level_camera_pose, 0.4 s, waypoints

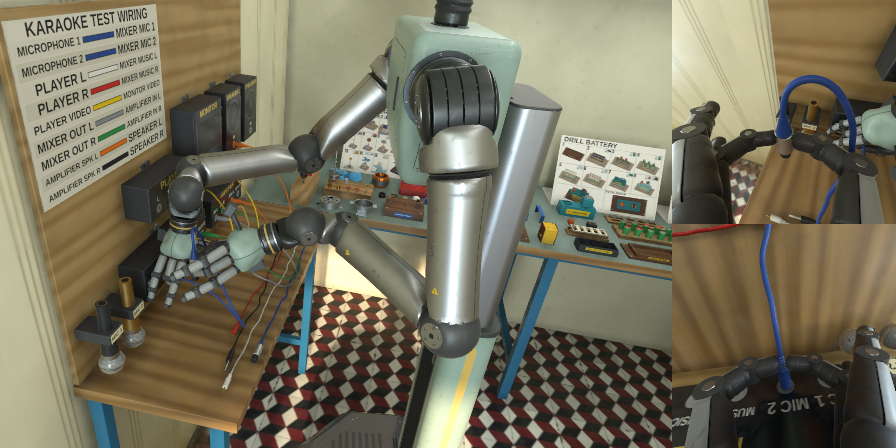R -315 705 939, -13 99 -5, -21 -7 -97, 5, tips 0 -14 128, 23 85 142, 0 9 131, -23 77 145. L -230 536 766, -92 38 -14, -10 13 99, 13, tips 0 17 129, 23 -78 145, 0 -14 132, -23 -77 145. Base. Camera 821, 4 48 88, 100 -9 0
R421676485487599495479493403005t500500500i500500500m500500500r500500500 L443634442408538486490513599013t500500500i500500500m500500500r500500500 B500500500

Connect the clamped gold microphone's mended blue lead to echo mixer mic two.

R421676485487599495479493403023t500490501i500510493m500511500r500514493 L442634442408538486490513599000t500491496m500516491r500499500
